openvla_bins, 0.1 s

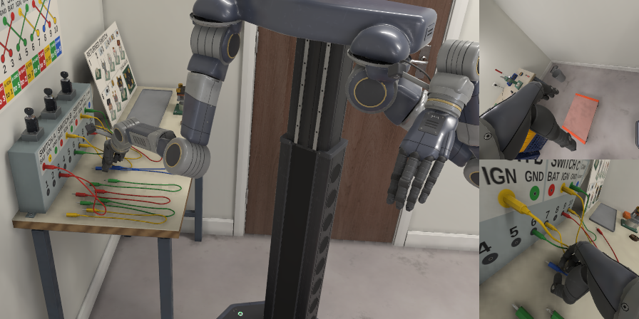R -441 28 1655, -39 83 40, -21 -50 84, 6, tips 17 32 106, 18 62 107, 7 44 72, -10 40 62, -22 39 56. L 298 45 910, -5 86 50, 58 -39 72, 96, tips 15 12 123, 21 -106 124, 4 -106 125, -13 -107 122, -28 -104 102. Base. Camera 885, 5 -86 -50

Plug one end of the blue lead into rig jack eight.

128 130 131 128 127 129 33 128 128 128 128 129 128 127 129 129 128 128 130 128 128 130 128 128 128 128 128 128 255 128 128 128 128 128 128 128 128 128 128 128 128 128 128 128 128 128 128
